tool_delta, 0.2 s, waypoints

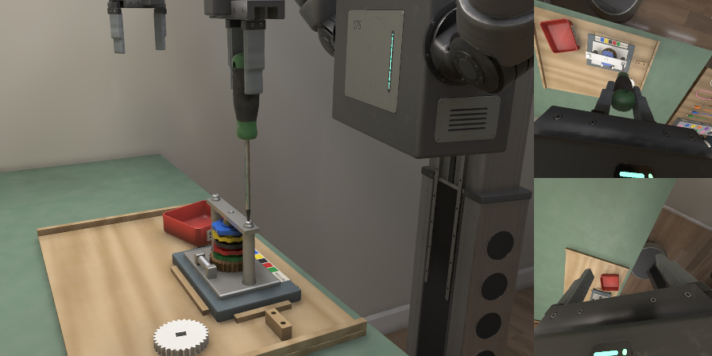R -257 70 1119, 0 100 0, 49 0 87, 110. L -25 83 651, 1 100 1, 46 0 -89, 31. Camera 1239, 0 30 95, 100 0 0

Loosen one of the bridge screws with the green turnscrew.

R500500500 L503500502500498503490
